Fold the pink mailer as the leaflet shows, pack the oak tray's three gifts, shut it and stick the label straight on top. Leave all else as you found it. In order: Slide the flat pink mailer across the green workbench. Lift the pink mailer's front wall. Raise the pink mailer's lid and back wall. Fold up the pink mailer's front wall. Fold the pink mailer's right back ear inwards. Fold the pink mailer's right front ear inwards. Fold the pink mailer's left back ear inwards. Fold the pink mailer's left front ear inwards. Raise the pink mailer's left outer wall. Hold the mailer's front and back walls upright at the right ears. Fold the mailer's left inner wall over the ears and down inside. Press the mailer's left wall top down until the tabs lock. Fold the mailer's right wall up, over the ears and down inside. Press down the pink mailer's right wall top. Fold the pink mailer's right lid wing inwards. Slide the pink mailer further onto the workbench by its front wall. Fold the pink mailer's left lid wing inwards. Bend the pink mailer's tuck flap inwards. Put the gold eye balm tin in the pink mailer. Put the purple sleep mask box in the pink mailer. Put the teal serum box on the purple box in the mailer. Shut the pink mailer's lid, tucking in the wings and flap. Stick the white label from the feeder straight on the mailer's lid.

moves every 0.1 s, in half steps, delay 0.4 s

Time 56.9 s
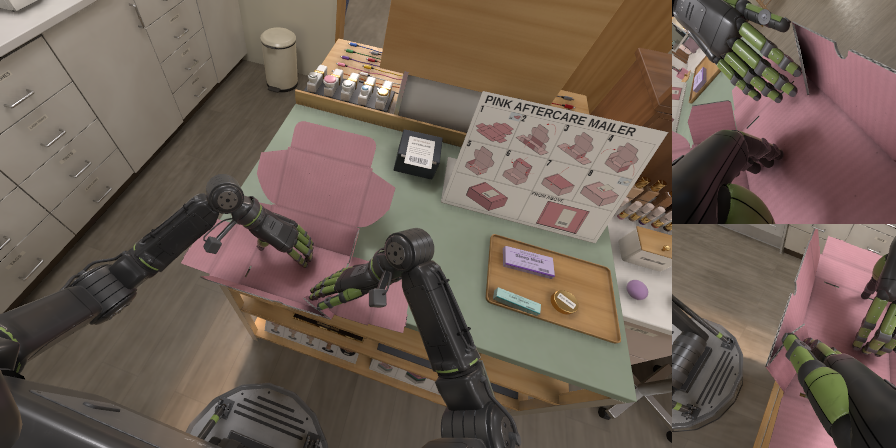C556 R520670304514591461412530537030t556604575i526644596m504654601r482645597l460623585e561638250 L478678343504600509405501532096t515512623i521394624m504393626r487393621l472396602e399651305

R604492485535498505500 L488524493m503514503
R580470482529494502500 L488518493
R541436495518488495500 L483500494m504513503
R503408514504486486500 L476476497498502511500
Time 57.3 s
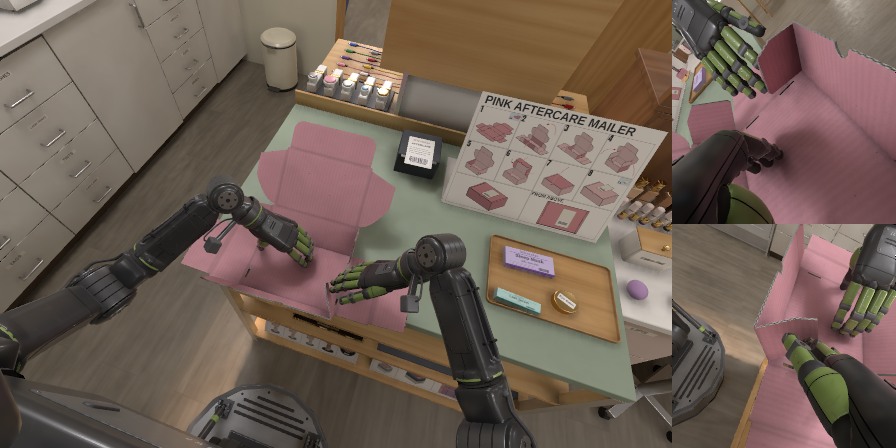C556 R538670308509597477411519543030t556604575i527644596m504653602r482645597l460623585e569635238 L478678343504600509405501533096t515512623i521394624m504394625r487393621l472396602e399651305

R464404531500486486500 L461450506495500504500
R437418540499488490500 L447428514492496497500m500496499e479484518
R415442545502490497500 L426424517490494494500m499491498
R400466550505492503500 L412428520489494491500m498490498
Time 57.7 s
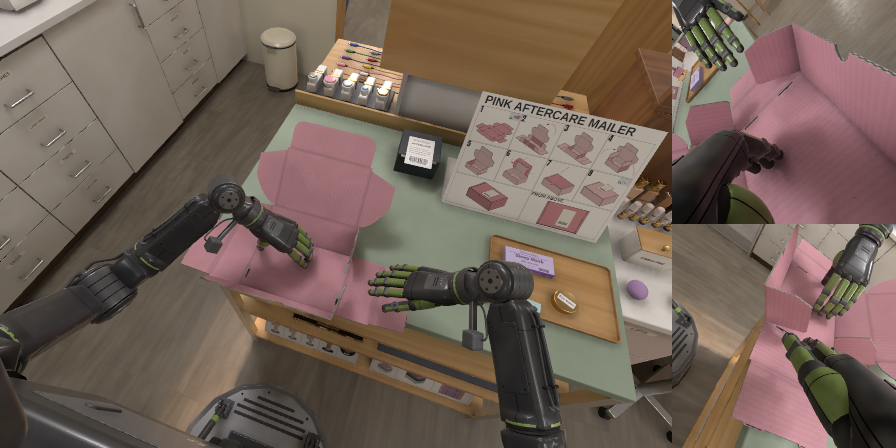C556 R552662307510599495409511540030t556604575i527644596m504653602r482645597l460623585e574628233 L476677342501600508406498533096t515512623i521394624m507400627r487393621l472396602e398650306

R389480553506492509500 L397444525492494497500m497493498
R387484556508492510500 L390462528495496504500
R386484558510492511500 L384480531499496509500e419460508
R389484556510492511500 L380492533501496513500e415456503
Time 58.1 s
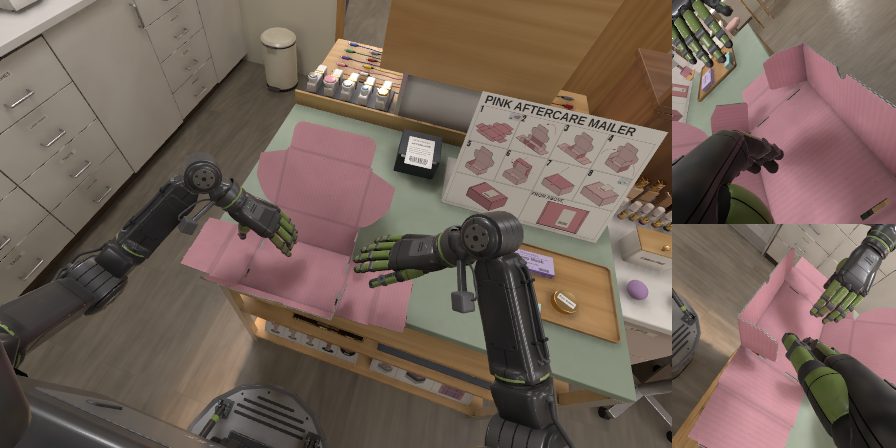C556 R538647316516599497407516532030t556604575i527644596m504653602r482645597l460623585e569627251 L463663345504600502405503530096t515512623i521394624m507399626r487393621l472396602e390647309

R423488536 L375498533504496517500e414448498
R471494512503498502500 L381498531504498517500e427452496
R498498499 L422496519503498511500
L472498503
